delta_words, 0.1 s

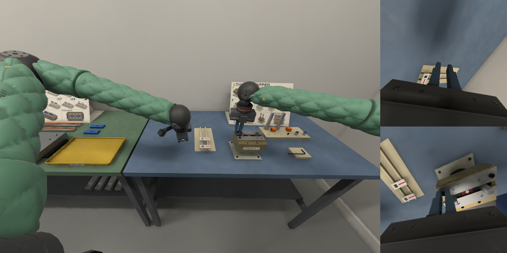R 250 406 530, 1 100 0, 98 -1 -18, 9. L -41 420 501, 0 87 50, -19 -49 85, 15. Base. Camera 535, 0 58 81, 100 0 0

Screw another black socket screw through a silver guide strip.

R right 0 cw 27 close 8 L right 0 B500500500
